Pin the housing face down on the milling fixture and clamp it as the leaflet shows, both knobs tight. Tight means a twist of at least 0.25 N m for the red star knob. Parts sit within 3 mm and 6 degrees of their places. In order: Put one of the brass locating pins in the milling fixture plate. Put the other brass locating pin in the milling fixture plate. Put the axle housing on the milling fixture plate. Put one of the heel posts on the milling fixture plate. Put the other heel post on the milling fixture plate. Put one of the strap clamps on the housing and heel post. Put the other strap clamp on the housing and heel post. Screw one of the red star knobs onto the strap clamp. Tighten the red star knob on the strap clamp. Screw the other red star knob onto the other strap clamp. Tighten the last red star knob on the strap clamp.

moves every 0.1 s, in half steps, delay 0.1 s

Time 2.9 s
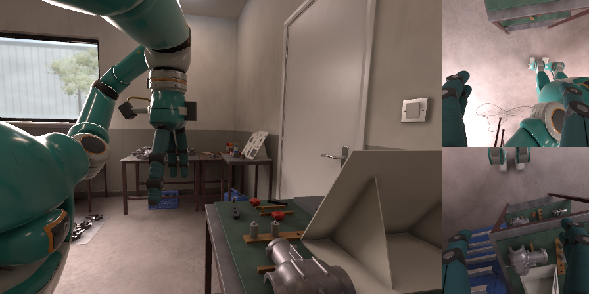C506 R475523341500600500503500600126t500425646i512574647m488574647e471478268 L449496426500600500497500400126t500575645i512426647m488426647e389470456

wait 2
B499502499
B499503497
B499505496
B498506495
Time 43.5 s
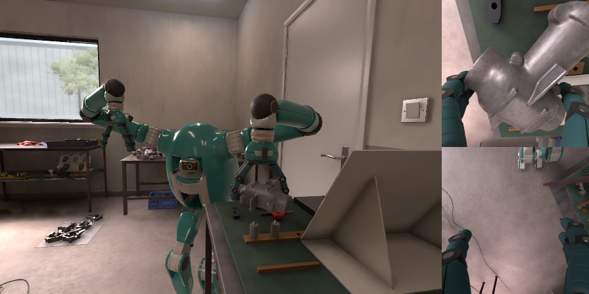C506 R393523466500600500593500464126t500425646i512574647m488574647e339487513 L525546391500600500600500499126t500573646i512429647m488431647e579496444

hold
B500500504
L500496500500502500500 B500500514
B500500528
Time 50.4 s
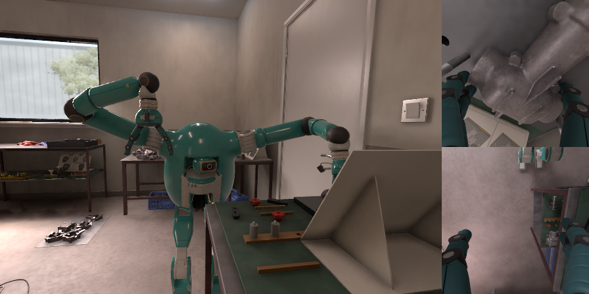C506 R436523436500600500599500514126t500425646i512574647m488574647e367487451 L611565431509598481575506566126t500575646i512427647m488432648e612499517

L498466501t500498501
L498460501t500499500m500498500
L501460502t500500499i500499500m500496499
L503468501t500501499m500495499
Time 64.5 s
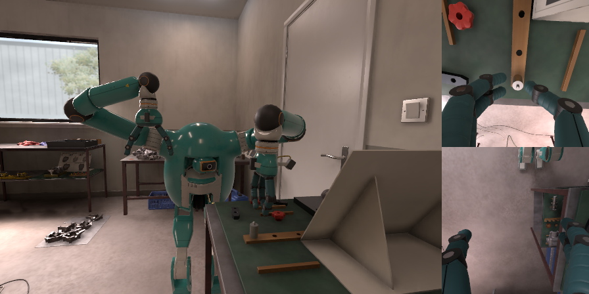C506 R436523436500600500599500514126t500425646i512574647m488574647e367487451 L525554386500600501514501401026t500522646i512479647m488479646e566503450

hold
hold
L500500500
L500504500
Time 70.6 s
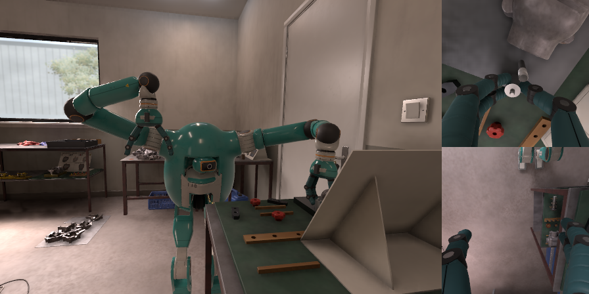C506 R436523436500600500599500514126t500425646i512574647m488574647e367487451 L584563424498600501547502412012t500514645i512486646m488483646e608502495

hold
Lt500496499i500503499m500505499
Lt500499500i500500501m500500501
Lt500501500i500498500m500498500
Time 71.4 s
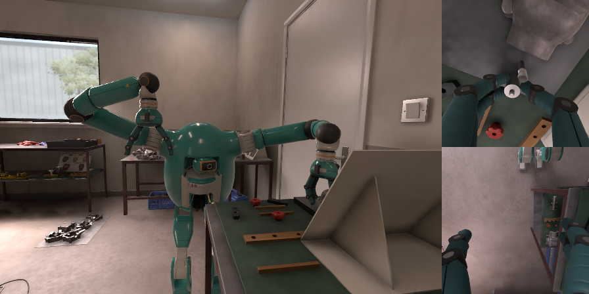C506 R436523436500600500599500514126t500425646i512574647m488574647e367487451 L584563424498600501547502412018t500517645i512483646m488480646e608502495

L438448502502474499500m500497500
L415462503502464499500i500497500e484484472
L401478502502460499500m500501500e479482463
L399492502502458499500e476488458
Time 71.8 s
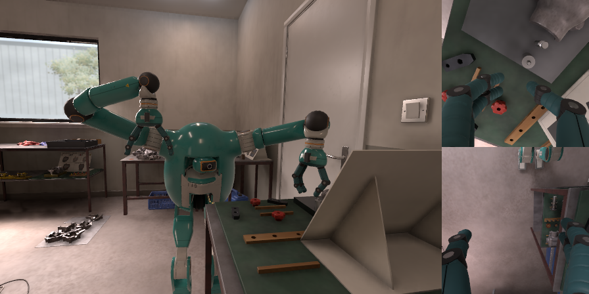C506 R436523436500600500599500514126t500425646i512574647m488574647e367487451 L572553424498600501562502422033t500525645i512476647m488475646e606499492

L399502502502456499500
L399510502500456500500
L399516502500456500500
L399518502502456499500
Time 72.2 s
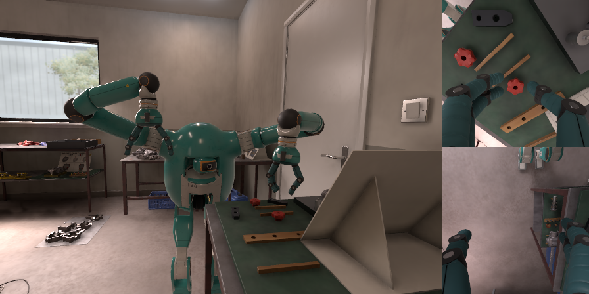C506 R436523436500600500599500514126t500425646i512574647m488574647e367487451 L550553424499600500584501445033t500526645i512475647m488475646e600498481

L399522502502458499500
L402526503502458499500
L404528503502458499500
L415528503500462500500e448500452
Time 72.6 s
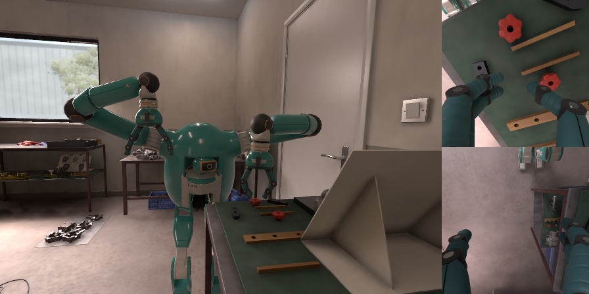C506 R436523436500600500599500514126t500425646i512574647m488574647e367487451 L528558424500600500597500475033t500526645i512475646m488475646e590498468

L434526501500470500500
L460520501501482502500
L483510501501492502500
hold
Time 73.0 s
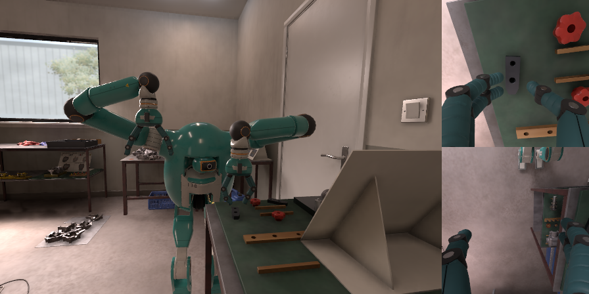C506 R436523436500600500599500514126t500425646i512574647m488574647e367487451 L513563425500600500600500496033t500526645i512475647m488475646e580499459

hold
hold
L499518498
L498536496
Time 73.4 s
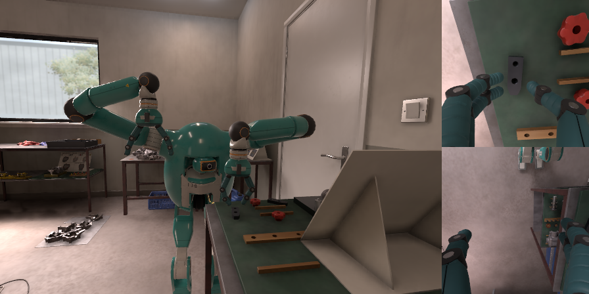C506 R436523436500600500599500514126t500425646i512574647m488574647e367487451 L513564425500600500600500497033t500526645i512475647m488475646e580499459

L499538498
L500528500
L500518500
L500512500
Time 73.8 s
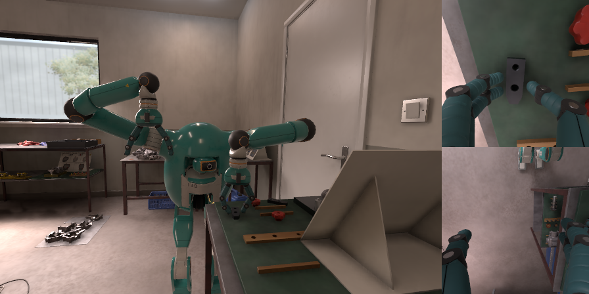C506 R436523436500600500599500514126t500425646i512574647m488574647e366487451 L512571424500600500600500497033t500526645i512475647m488475646e580503458

hold
hold
hold
Lt500496500i500505500m500504500
hold
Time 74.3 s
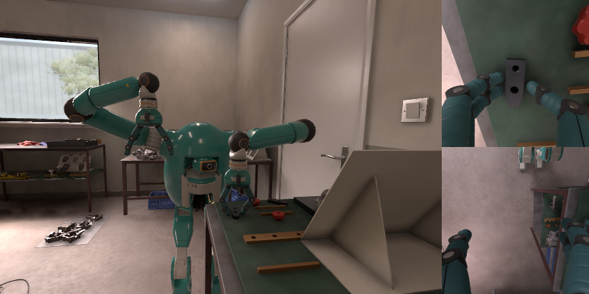C506 R436523436500600500599500514126t500425646i512574647m488574647e366487451 L512572424500600500600500497033t500525645i512475647m488475646e580504458

Lm500504500
Lt500496500i500505500m500504500
Lt500496501i500501500m500504500
Li500499500m500505500
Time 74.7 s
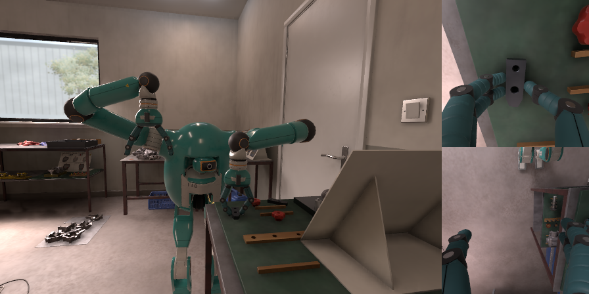C506 R436523436500600500599500514126t500425646i512574647m488574647e366487451 L512572424500600500600500497024t500521645i512480647m488479647e580504458

Lt500498499i500503499m500502499
Lt500493497i500509498m500506498
Lt500487494i500512496m500511496
Lt500486494i500512496m500512496
L507488501500502500500t500486494i500512496m500512496
L516466502500506500500t500486495
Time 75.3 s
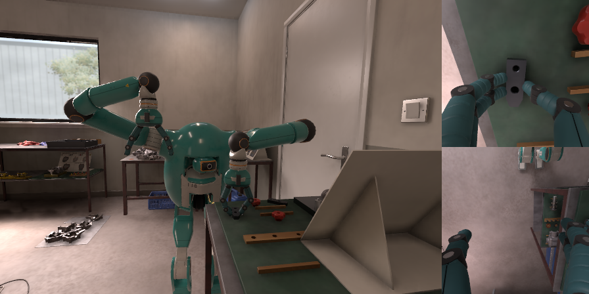C506 R436523436500600500599500514126t500425646i512574647m488574647e366487451 L513572424500600500600500497021t500519645i512481646m488481646e580504458

L538448502500514500500
L569442504500522500500
L593448505498528501500
L604458505498532501500e561482570
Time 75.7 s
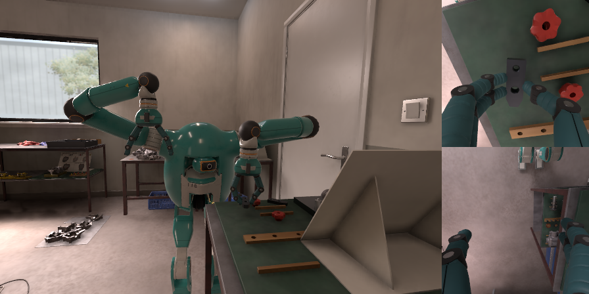C506 R436523436500600500599500514126t500425646i512574647m488574647e366487451 L524561425500600500599500485021t500519645i512481646m488481646e586500464

L606466504500534500500
L606470504499536498500
L606476504499536498500
L606480506500534500500
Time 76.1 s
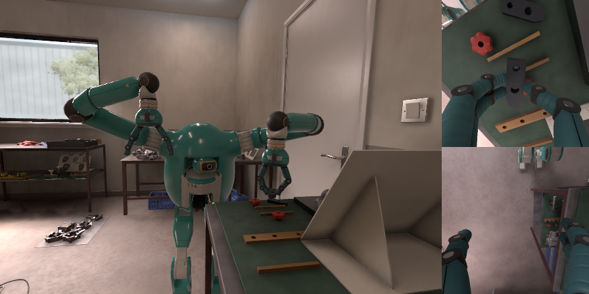C506 R436523436500600500599500514126t500425646i512574647m488574647e367488451 L547554426500600500592500460021t500519645i512481646m488481646e599497479

L608480505498534501500
L608482505497536499500
L608484505499536498500
L610484505499536498500e515492546
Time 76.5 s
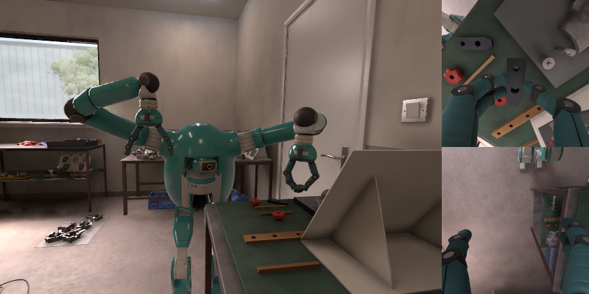C506 R436523436500600500599500514126t500425646i512574647m488574647e367488451 L571550428500600500578500437021t500519645i512481646m488481646e606498493

L610486505499534498500
L610488505497536499500
L608492505497536499500
L612492504497536499500
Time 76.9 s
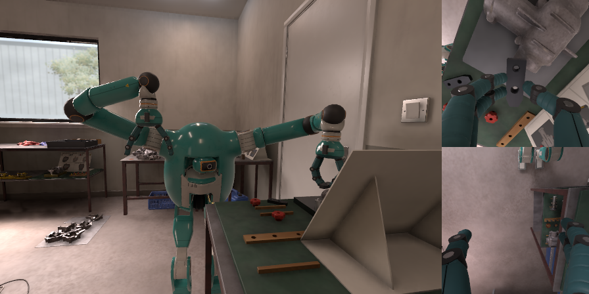C506 R436523436500600500599500514126t500425646i512574647m488574647e366487451 L595547429499600500559500419021t500519645i512481646m488481646e609497502

L610494505499536498500
L611498506499536498500
L610502505499536498500
L610506505498536496500
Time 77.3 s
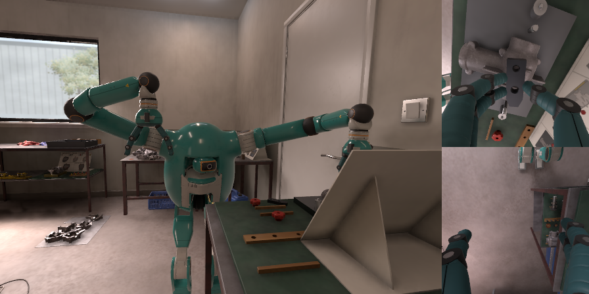C506 R436523436500600500599500514126t500425646i512574647m488574647e366487451 L619547431499600500536501407021t500519645i512481646m488481646e610499505

L597512504498532496500
L572520503499524498500
L544518501499516498500
L518510501
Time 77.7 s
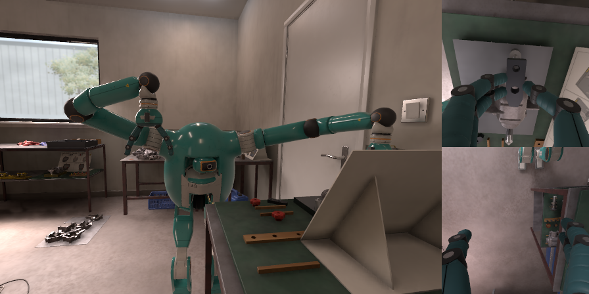C506 R436523436500600500599500514126t500425646i512574647m488574647e366487451 L638550432499600501515501401021t500519645i512481646m488481646e609501501

hold
hold
hold
hold
L499498498
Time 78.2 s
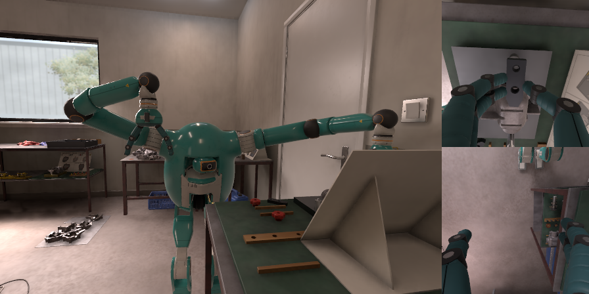C506 R436523436500600500599500514126t500425646i512574647m488574647e367487451 L639551432500600500514500401021t500519645i512481646m488481646e609502500

hold
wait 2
L497504503501498497500
L496508506505498496500
L498512505
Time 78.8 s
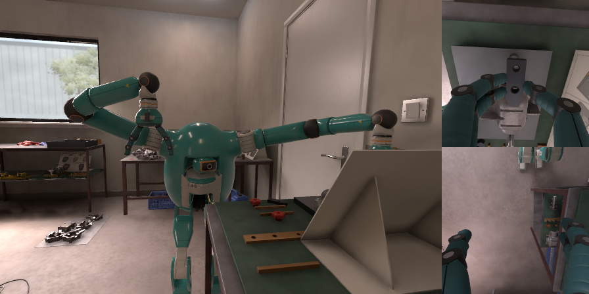C506 R436523436500600500599500514126t500425646i512574647m488574647e367487451 L639551432501600501514501401021t500519645i512481646m488481646e609501501

L499514503
L501516502
L501516502
L500516500
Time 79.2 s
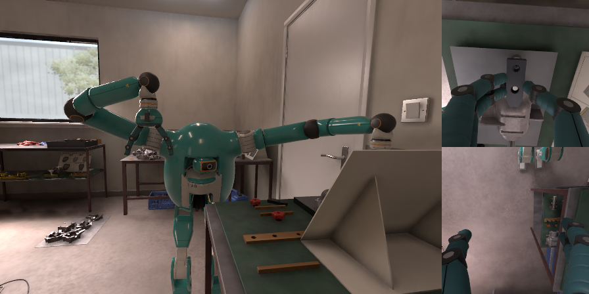C506 R436523436500600500599500514126t500425646i512574647m488574647e367487451 L639555433502600502515502401021t500519645i512481646m488481646e610502501

L500514500
L500510500
L500508500
hold
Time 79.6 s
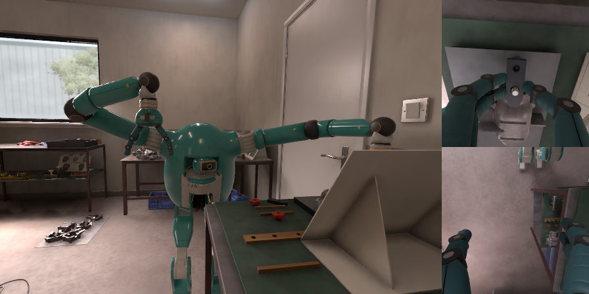C506 R436523436500600500599500514126t500425646i512574647m488574647e367487451 L639558433502600502515502401021t500519645i512481646m488481646e610503501

hold
hold
L500500500t500493497i500506498m500506498
Lt500501500i500501500m500501500
Lt500502500i500498500m500498500
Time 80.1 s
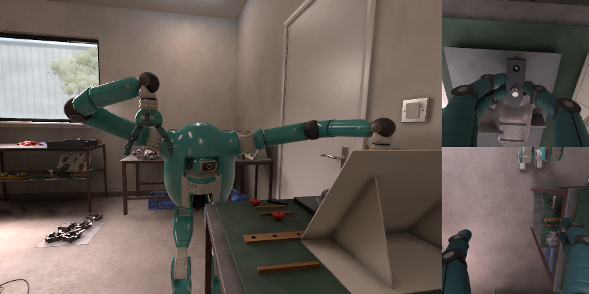C506 R436523436500600500599500514126t500425646i512574647m488574647e367487451 L639558433502600502515502401021t500519645i512481646m488481646e610503502

L497496499t500502500i500497500m500497500
L488480503500502500500t500503500i500496500m500496500
L473462507500506500500i500496500m500496500
L443458515500514500500t500503500
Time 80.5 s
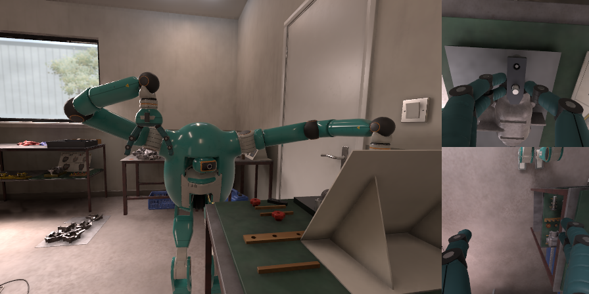C506 R436523436500600500599500514126t500425646i512574647m488574647e367487451 L638556433502600502514502401027t500522645i512478647m488478646e610502502

L418466521500522500500
L404476524501524502500t500502500
L398488525501526502500
L396496525499526503500
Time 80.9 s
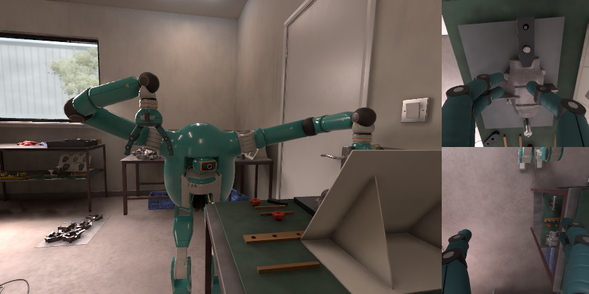C506 R436523436500600500599500514126t500425646i512574647m488574647e367487451 L622549437503600501500501400032t500525645i512476647m488475647e611499510

L397502527499526503500
L398506526502526504500
L400510524502526504500
L398514525502526504500
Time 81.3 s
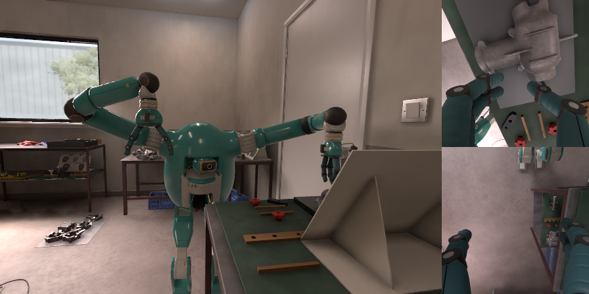C506 R436523436500600500599500514126t500425646i512574647m488574647e367487451 L600549442502600500480501402033t500526645i512475647m488475647e611497516

L400518526501524502500
L400522524501524502500
L401524523502526504500e497498477
L406530523502526504500e495494472
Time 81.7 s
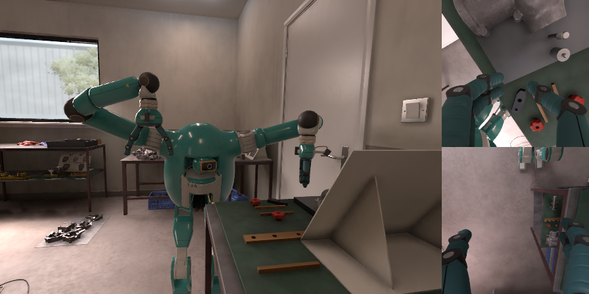C506 R436523436500600500599500514126t500425646i512574647m488574647e367487451 L578552447502600500462501407033t500526645i512475647m488475647e611497514

L412536523501522502500e494498464
L431542517501516502500e497506467
L457540511499510503500e496510476
L481524506499506503500
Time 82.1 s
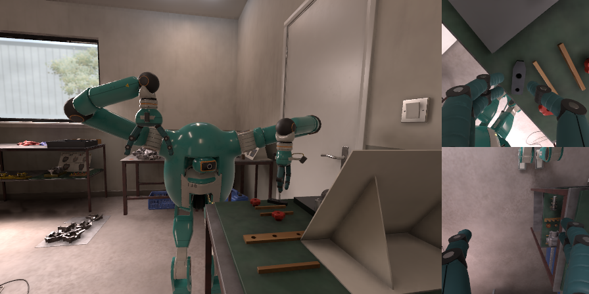C506 R436523436500600500599500514126t500425646i512574647m488574647e367487451 L559560452501600500447501415033t500526645i512475647m488475647e610497507

hold
L500500500
hold
hold
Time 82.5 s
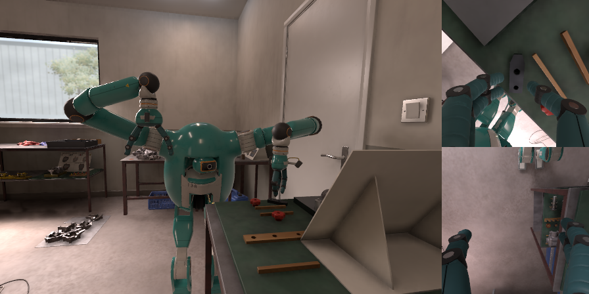C506 R436523436500600500599500514126t500425646i512574647m488574647e367488451 L557563452500600500445500416033t500526645i512475647m488475647e610498506

hold
L502500499
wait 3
L501518497
L501536493
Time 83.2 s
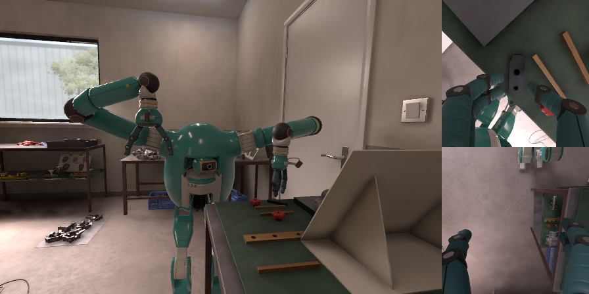C506 R436523436500600500599500514126t500425646i512574647m488574647e367488451 L557564452500600500445500416033t500526645i512475647m488475647e610498506

L500538496
L501528497
L500520500
L500512500
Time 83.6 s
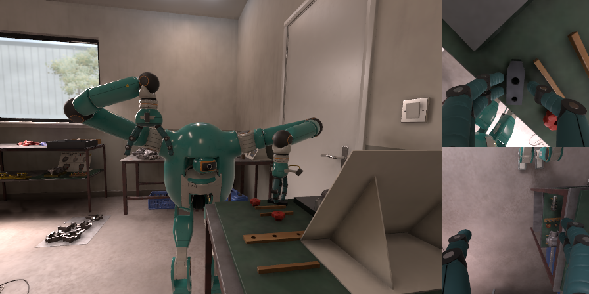C506 R436523436500600500599500514126t500425646i512574647m488574647e367488451 L557571451500600500445500417033t500526645i512475647m488475647e610500504

L500506500
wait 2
Lt500496500i500505500m500505500
hold
Lt500496500m500505500
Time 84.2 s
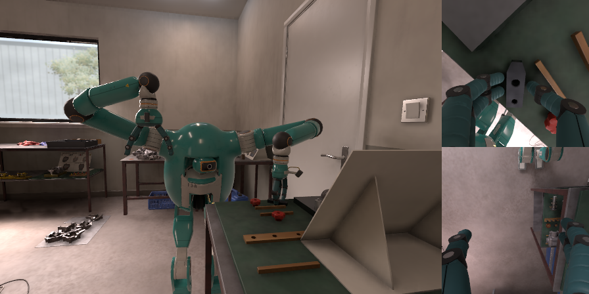C506 R436523436500600500599500514126t500425646i512574647m488574647e367488451 L557572451500600500445500417031t500524645i512476647m488477647e610501504

L500502500500500500500t500496500i500505500m500505500
Lt500496500i500506500m500505500
L499502498t500501500m500505500
Lt500501500i500506500m500500499
Li500507499m500500499
Li500507499
Li500508499
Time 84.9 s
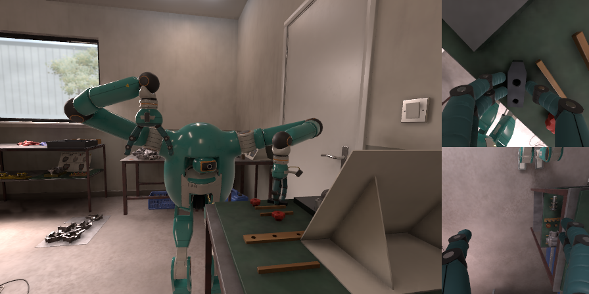C506 R436523437500600500599500514126t500425646i512574647m488574647e367488451 L557572452500600500445500416026t500523646i512478648m488481646e610501504

hold
Li500507499
Li500507499
Li500507499
Lt500494498i500506498m500504499
Lt500488496i500510496m500508497
Lt500484494i500514494m500511496
Lt500486495
L499488498i500513496m500511497
